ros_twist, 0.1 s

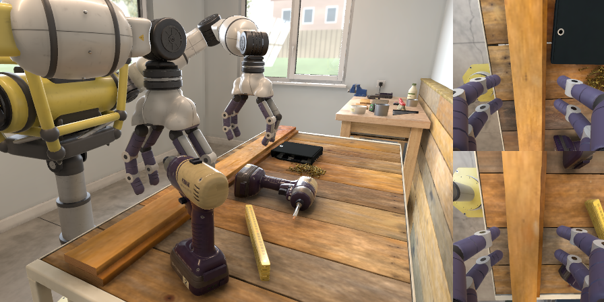R 621 -272 985, 2 1 -100, 99 -12 2, 123, tips 29 -74 234, 29 74 235, -29 74 235, -29 -74 235. L 684 242 998, 0 0 -100, 98 -19 0, 123, tips 29 75 235, 29 -74 235, -29 -74 235, -29 74 235. Camera 977 -873 1289, -32 90 -30, 94 33 1

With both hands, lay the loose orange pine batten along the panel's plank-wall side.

right_twist: {linear: {x: -0.017, y: -0.009, z: -0.035}, angular: {x: 0.01, y: 0.01, z: -0.04}}
right_gripper: {position: 0.123}
right_thumb: {thumb_x: 0.000, thumb_y: 0.000, thumb_z: 0.000}
right_index: {index_x: 0.000, index_y: 0.000, index_z: 0.000}
right_middle: {middle_x: 0.000, middle_y: 0.000, middle_z: 0.000}
right_ring: {ring_x: 0.000, ring_y: 0.000, ring_z: 0.000}
left_twist: {linear: {x: 0.009, y: -0.003, z: -0.070}, angular: {x: 0.01, y: -0.03, z: 0.21}}
left_gripper: {position: 0.123}
left_thumb: {thumb_x: 0.000, thumb_y: 0.000, thumb_z: 0.000}
left_index: {index_x: 0.000, index_y: 0.000, index_z: 0.000}
left_middle: {middle_x: 0.000, middle_y: 0.000, middle_z: 0.000}
left_ring: {ring_x: 0.000, ring_y: 0.000, ring_z: 0.000}
